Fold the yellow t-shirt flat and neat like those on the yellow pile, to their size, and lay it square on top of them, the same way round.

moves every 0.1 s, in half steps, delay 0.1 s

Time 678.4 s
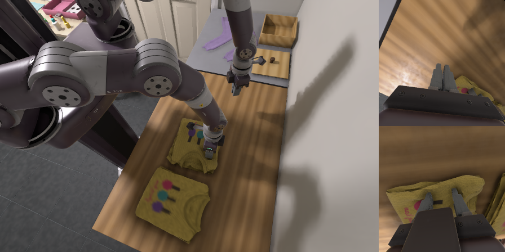C561 R508683314497600493475493403049e477564313 L537660373500600500518500402007e505540378

R494500487
R494500487500500500509
R492500488
R492500488500500500509
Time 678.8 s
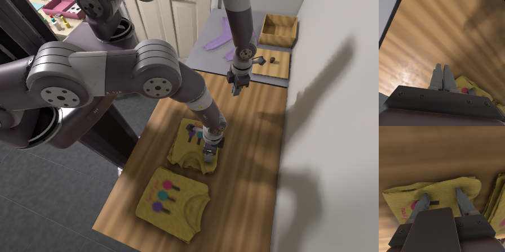C561 R508682312497600493476493403067e477564312 L537660373500600500518500402007e505540378

R494500487
R495500489498500501509
R494500487
R494500487498502501509
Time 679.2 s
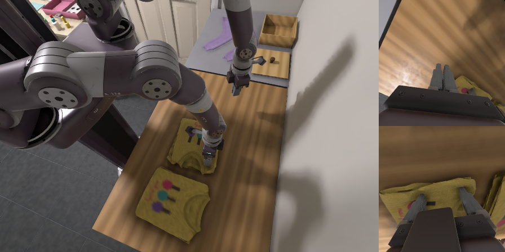C561 R507682310497600493476493403085e477563311 L537660373500600500518500402007e505540378

R494500487
R496500491500500500500
hold
hold
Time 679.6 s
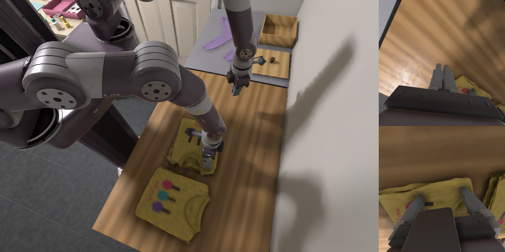C561 R507682309497600493475493403094e477563309 L537660373500600500518500402007e505540378

hold
R496484497498500501497
R496468497498500501494
R497458499
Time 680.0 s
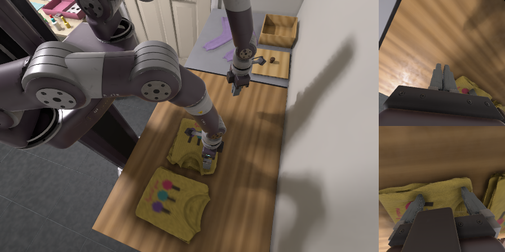C561 R507681308497600493476493403093e477562309 L537660373500600500518500402007e505540378

R498452501500500500490
R497450508502498499500
R499450516504496498488
R499452525505494497500
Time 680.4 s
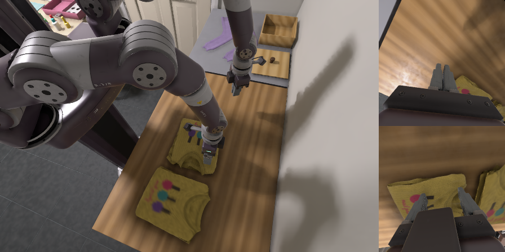C561 R507670310498600494477493403066e476550310 L537660373500600500518500402007e505540378

R498454529505492497490
R498462532506490499500
R498470528506492499500
R499484516
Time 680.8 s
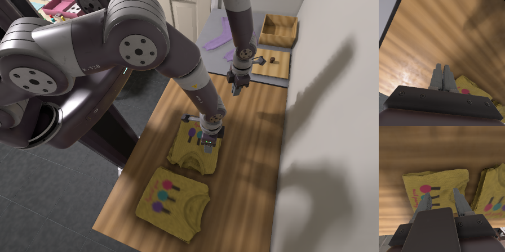C561 R507662315500600497482497402056e474544312 L537660373500600500518500402007e505540378

R498494505502498499500
hold
hold
B499500499
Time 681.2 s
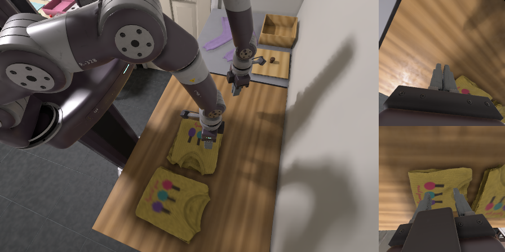C561 R507660318500600499484499401056e473542313 L537660373500600500518500402007e505540378

B494502490
B483505473
B473508456
B465510444
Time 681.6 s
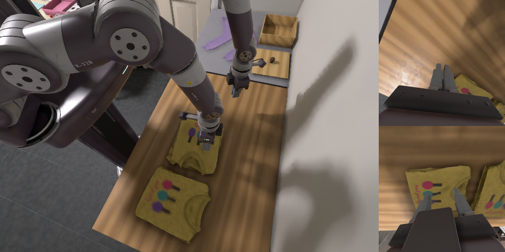C561 R502661314499600499479499402056e465542312 L535661368500600500513500401007e501539374

B463511439
B465511443
B472509454
B482505470
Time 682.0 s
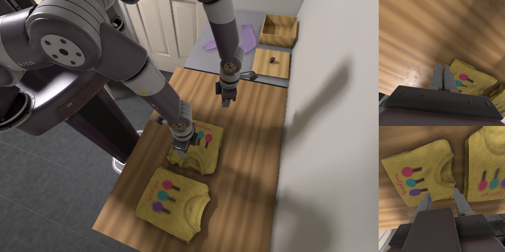C561 R482660308500600499464499407056e450542311 L523660357501600500498500400007e494539367

R503502496 L504502498
hold
hold
hold
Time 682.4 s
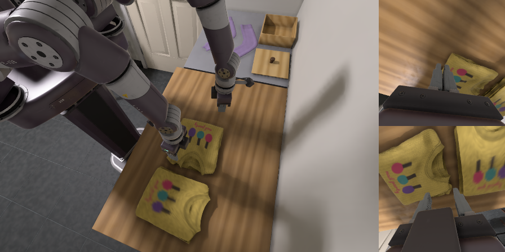C561 R477661306500600499459499409056e444542311 L521660352500600500493500400007e491540365

hold
hold
hold
hold
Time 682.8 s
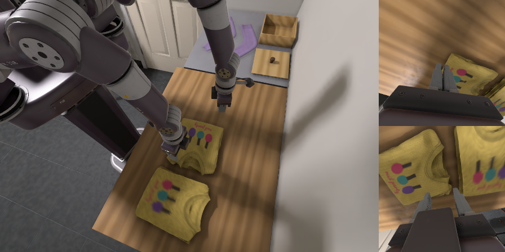C561 R477660306500600499459499409056e444542311 L520660353500600500493500400007e491539365

R497502512 L497500488500504500506
R494506529500498500497 L492502479500506500515
R493508541500496500500 L490504474500508500500
R495510545502496499500 L489508472500510500509
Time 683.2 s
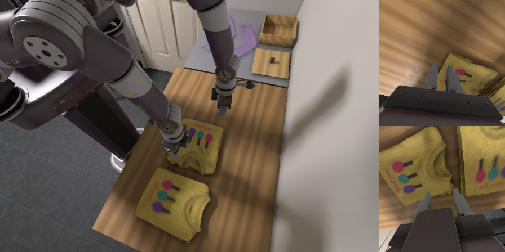C561 R477661309500600499460499408053e444542313 L520661350500600500491500400022e490540364

R496514548502496499500 L490512469500512500500
R498516552 L490514469500512500508
R500518555502496499500 L488516470500510500500
R502518556502496499496 L487518473499510498504
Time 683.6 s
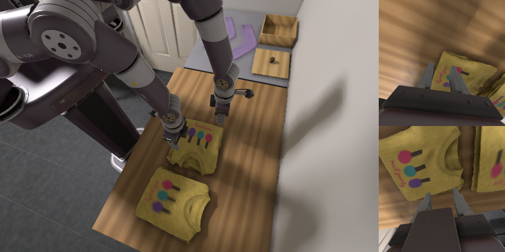C561 R476665321500600499462499407053e445546322 L518664343500600500482500402039e489545358

R502520556 L489518477499510498500
R506520555502498499500 L489520481500510500500
R509522551502496499500 L490524483500508500500
R511522550 L491526486500508500504
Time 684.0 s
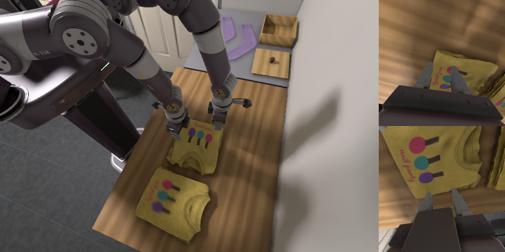C561 R478669332500600500464500407049e445550329 L517668339500600500475500403043e488548355

R511520546500498500500 L490526489499508498500
R511518541500498500500 L491526491499506498500
R509518533502498499497 L494522492
R507514528501498497500 L496518495500504500500
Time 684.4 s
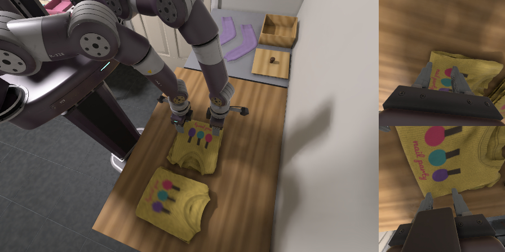C561 R480674342499600500466499406049e445557335 L515674337500600500470500405047e488554353

R503508516 L496510497
hold
hold
hold
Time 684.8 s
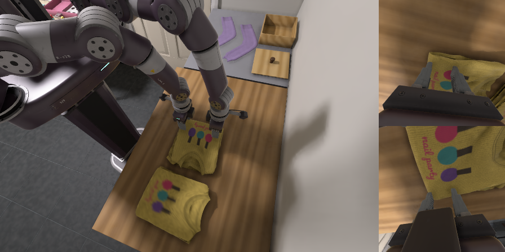C561 R482676346500600500467500406046e445561338 L515677336500600500468500405047e488557353

hold
hold
R497506499 L497506499
R497514499 L497516499
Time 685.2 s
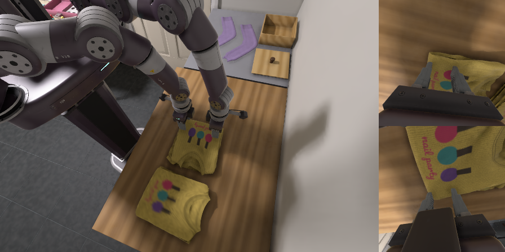C561 R482676346500600500467500406046e445560338 L515677336500600500468500405047e488556353

R497520499 L496522497
R499520498 L496524497
R497520499 L496522497
R497516499 L496518497499498498500
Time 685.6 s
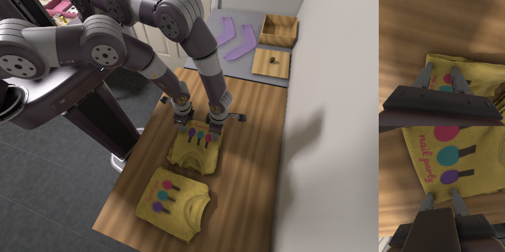C561 R482681346500600500467500406046e445565337 L515683336500600500468500405047e488561352

R496510500
L497502499
hold
hold
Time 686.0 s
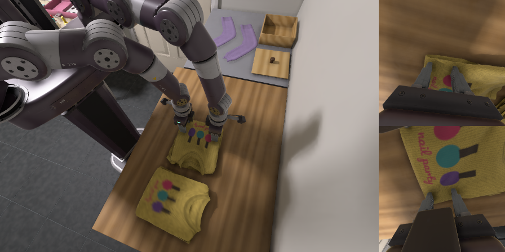C561 R482683346500600500467500406046e445567337 L515685335500600500469500405047e488564352

hold
R497500499 L497500499
R497502499 L497502499
hold
R498502501
L498502501
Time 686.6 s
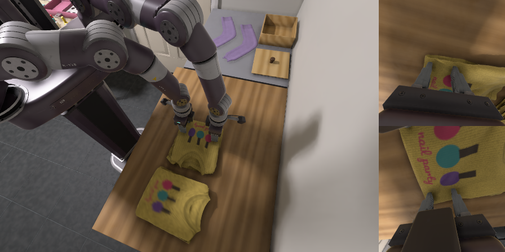C561 R482683346500600500467500406046e445567337 L515685335500600500469500405047e488564352

R497502499
L497502499
R497502499501500502495 L497502499500500500494
R496502497 L497502499
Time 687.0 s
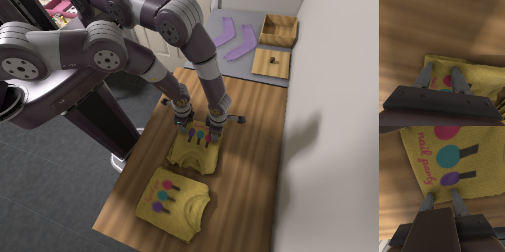C561 R482683346500600500467500406046e444568337 L515685335500600500469500405047e488565352

R496504495500500500494 L496502497500500500495
R496502495 L496502495
R495502494500498500494 L496502495500500500493
R495504494 L495502494
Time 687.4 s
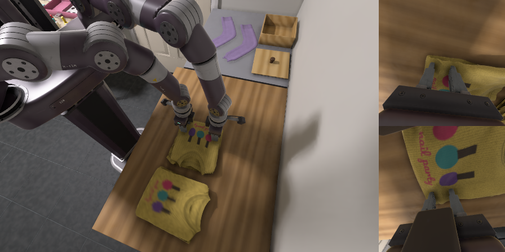C561 R482683346500600500467500406035e445568337 L514685335500600500469500405036e487565352

R495504494500500500494 L495502494500500500494
R494502492 L495504494
R494502492500500500493 L496502495500500500493
R495504494 L496502495
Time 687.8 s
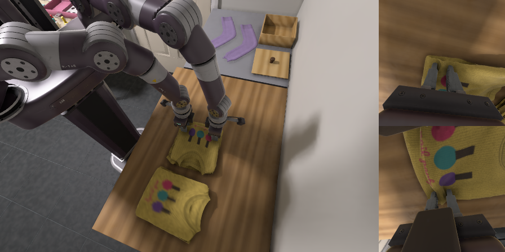C561 R481684345500600500467501406025e445568336 L514686334500600500469500405025e487565351

R495504494498500501493 L496504495500500500493
R494504492 L495502494
R492502493501500502494 L495502494500502500495
R494502492 L497504493
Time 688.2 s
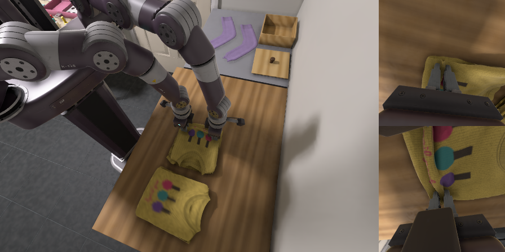C561 R481684344500600500467500405014e445567336 L514685333500600500469500405013e487565351

R494504492500500500495 L497504495500500500495
R495504494498500501495 L496502495498500501495
R495504494498500501495 L496504495
R494504496500500500495 L496504497500500500500
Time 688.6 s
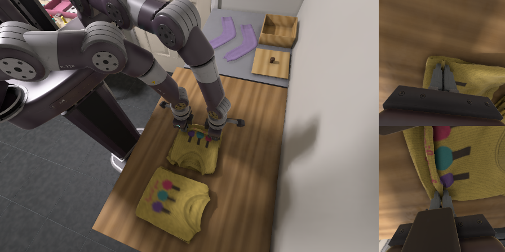C561 R481684343500600500467500405008e445567335 L513685332500600500469500405007e486565350

L496502497
hold
hold
hold
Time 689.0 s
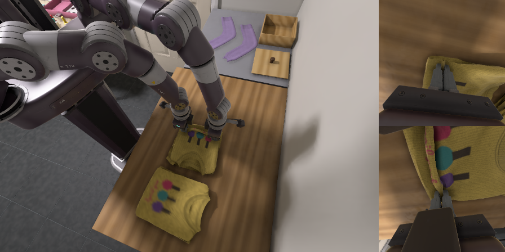C561 R481684343501600501467501405008e445567335 L513685332500600500469500405007e486565350

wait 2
R496504500 L498502501
R497500504 L498500505
R498500505499498503500 L501500511500496500500
R498502505500492500500 L504500518500490500500
R498502505500486500500 L505500524500486500500
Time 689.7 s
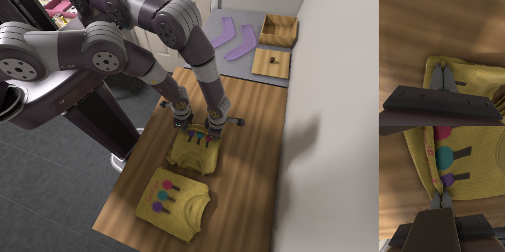C561 R481684343500600500469500405008e445567336 L514685333500600500471500404006e487565351

R500500504500482500500 L506500526500482500500
R499500503500480500500 L506500526500480500500
R500500500500478500500 L504500527500478500500
R499500498501476502500 L504502527500476500500
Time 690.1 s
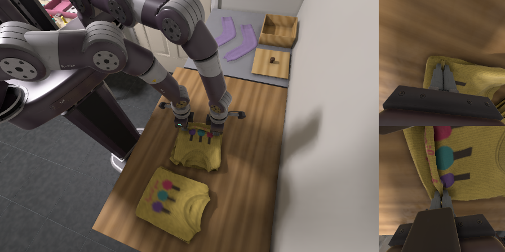C561 R481683344500600500482500402008e445567336 L515685338500600500484500401006e489564354

R501500497503476501500 L505500529500476500500
R500500496502474499500 L502500528502474499500
R501500493500472500500 L499502527502472499500
R502500490500472500500 L499500527500472500500
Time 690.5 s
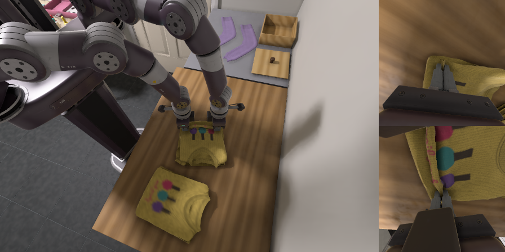C561 R481683343499600501500501400008e445568336 L516685344500600500502500400006e490563357

R501500488500472500500 L499500525500472500500
R499500489500476500500 L498500519500478500500
L497500508502488499500
R498500496
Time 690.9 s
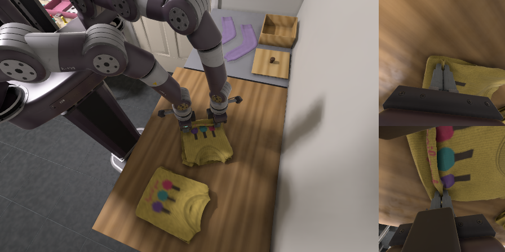C561 R482683342499600500518501402008e445568334 L516685348500600499519499402006e492562360

hold
hold
hold
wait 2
R498500496499496498500 L497500504500496500500
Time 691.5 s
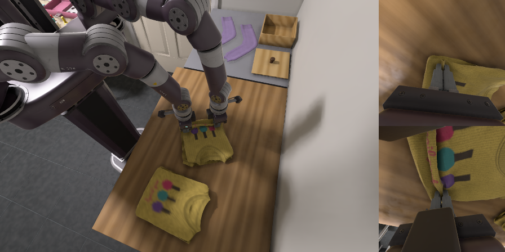C561 R482683341499600500518501402008e445568334 L516685348500600500520500402006e492562360

R501500493499488498500 L497500508499490503500
R502500490499484498500 L496502511499484503500
R501500488499482498500 L494502512500482500500
R501500488499480498500 L493500512502480499500
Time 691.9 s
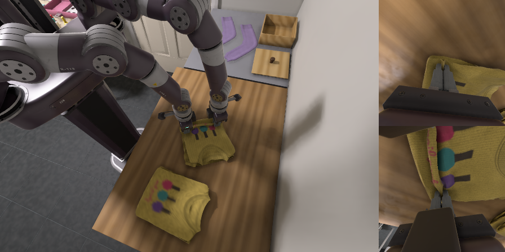C561 R483683340500600500528500404008e445568333 L516685350500600499529499404006e492562361

R502500486500478500500 L492500515501478502500
R502500486500474500500 L492500515501476502500
R502500486500474500500 L490500516500474500500
R504500485500474500500 L487500515500474500500
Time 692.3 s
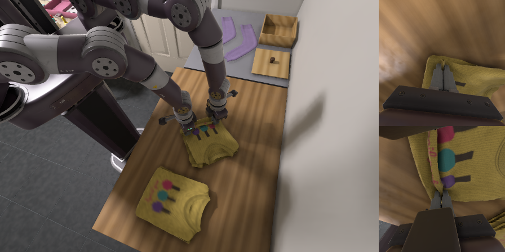C561 R484683338500600500542500409008e446568332 L515685352499600500543500410006e493561362

R506500484500472500500 L487500515500472500500
R506500484499470498500 L487500515502470499500
R507500486499470498500 L485500516502470499500
R507500486500470500500 L485500514500472500490
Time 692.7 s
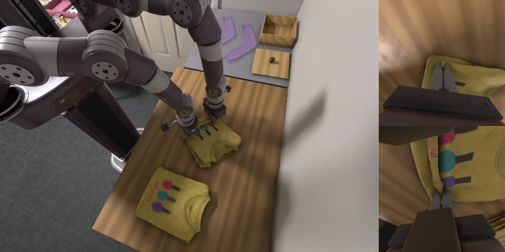C561 R485683335500600500559500420007e446568330 L512685356500600500561500421006e493560363

R508500485500470500500 L485500514501470502500
R510500484500470500500 L482500513501470502500
R509500487500472500500 L481500511500472500500
R510500489499472498500 L483500510500472500500
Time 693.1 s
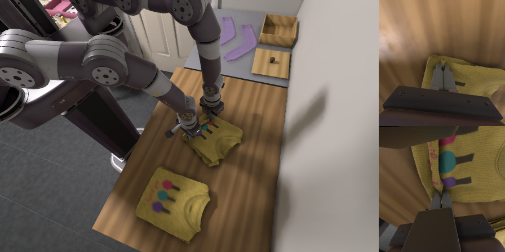C561 R487683332500600500575500434007e446570328 L509685358500600500576500435005e494559364

R510500489499472498500 L482500509500472500500
R508500489500474500500 L481500507501474502500
R508500489502476499500 L483500506501474502500
R508500489501476497500 L483500506500476500500
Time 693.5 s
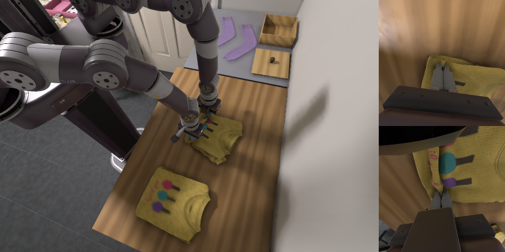C561 R490683330500600500586500450007e446572326 L507685360500600500587500451005e494558365

R509500491499478498500 L483500506500478500500
R508500494500480500500 L484500503500482500500
R506500495500482500500 L486500502500484500500
R505500496499488498500 L489500501501488502500
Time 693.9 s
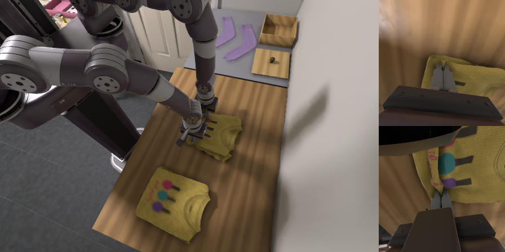C561 R492683328500600500593500463007e446573325 L504685361500600500593500464005e493557365

R501500497499494498500 L494500501
L496500500500498500500
hold
hold
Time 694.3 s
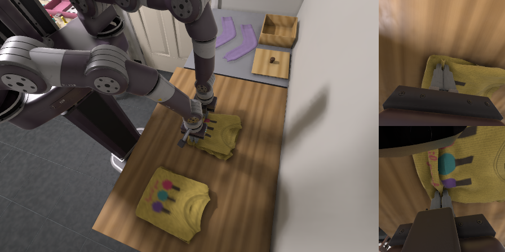C561 R492683328500600500594500467007e446574325 L503685361500600500595500468005e493557365

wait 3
R496500500500500500506 L496500502500498500515
R494500501 L494500501500498500506
R492500502500498500505 L494500501500500500500
R490500502 L492498502500500500505
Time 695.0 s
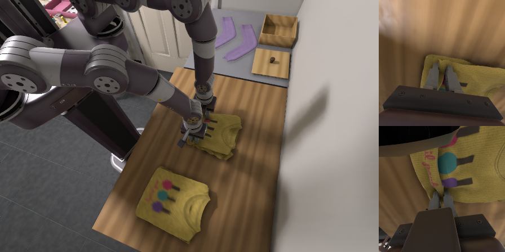C561 R492683328500600500594500467013e446573325 L502685361500600500595500469013e493557365

R490498502500500500506 L492498502500500500511
R489498501 L490500502
R491500500500500500506 L490500502500500500505
R492500502 L490498502
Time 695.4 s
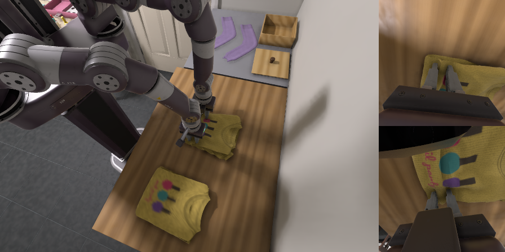C561 R491683329500600500594500467024e446572325 L501685361500600500595500469023e493557364

R492498502500500500506 L492498502500500500506
R490500502 L492500502
R490500502500500500505 L492500502500500500506
R490500502 L492498502
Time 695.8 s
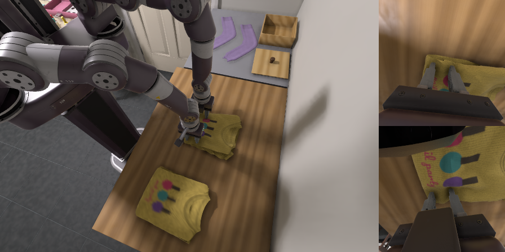C561 R489683329500600500594500467036e446571326 L500685362500600500595500469033e493557364

R492498502500500500506 L492498502500500500506
R492498502 L490500502
R492498502500500500506 L492500502500500500506
R491500500 L492500502
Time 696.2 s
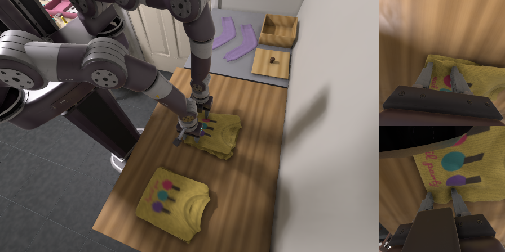C561 R488683330500600500595500467053e446570326 L498685362499600500595501469051e493557364

R494500501 L492498502
hold
R496498500
hold
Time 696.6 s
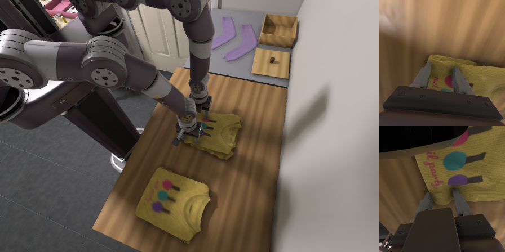C561 R487683330500600500595500467053e446569326 L498685363500600500595500469051e493557364

hold
hold
R497488499 L497488499
R497476499 L497476499500500500503
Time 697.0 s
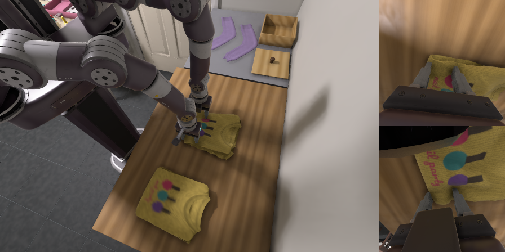C561 R487683330500600500595500467053e446569326 L498685363499600500595501469051e493557364

R497476499 L497476499499500498503
R496482500499500498500 L496482500
R494490501497500493500 L490492502497500495500
R490496502495498489500 L485498505495500489500
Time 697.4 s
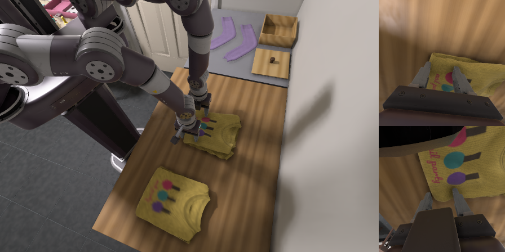C561 R487679330503600499594497467053e446564327 L497680363501600499595498469054e492552364

R487500502494498487500 L481500507495500485500
R486502502496498486500 L479500508495500485500
R490504502497498488500 L486502504497500488500
R494508501 L492506502
